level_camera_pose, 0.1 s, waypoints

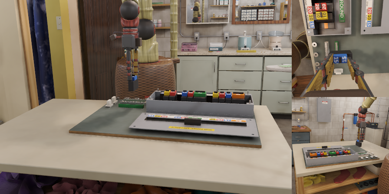R -70 242 1335, -1 100 0, -26 0 -97, 39. Camera 410, -1 25 97, 100 3 0
R482561584499600500474500403039

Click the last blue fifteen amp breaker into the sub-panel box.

R510561589500600500473500404030
